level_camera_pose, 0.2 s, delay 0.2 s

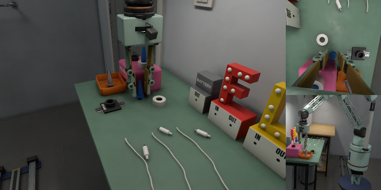R -11 319 581, 0 100 0, -94 0 -34, 38. Camera 369, 0 51 86, 100 1 0
R497580395500600500406500466038

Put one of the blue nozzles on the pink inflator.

R497582395500600500406500466012
